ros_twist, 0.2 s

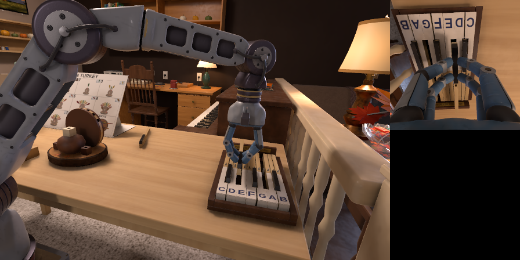R 619 -541 102, 0 1 -100, -4 100 1, 6, tips 18 -10 146, 18 12 147, -18 12 146, -18 -10 147. Camera 77 -564 344, 91 26 -31, 29 -96 3

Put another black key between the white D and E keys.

twist: {linear: {x: -0.001, y: -0.003, z: -0.039}, angular: {x: -0.01, y: -0.04, z: 0.00}}
gripper: {position: 0.000}
thumb: {thumb_x: 0.000, thumb_y: 0.000, thumb_z: 0.000}
index: {index_x: 0.000, index_y: 0.000, index_z: 0.000}
middle: {middle_x: 0.000, middle_y: 0.000, middle_z: 0.000}
ring: {ring_x: 0.000, ring_y: 0.000, ring_z: 0.000}
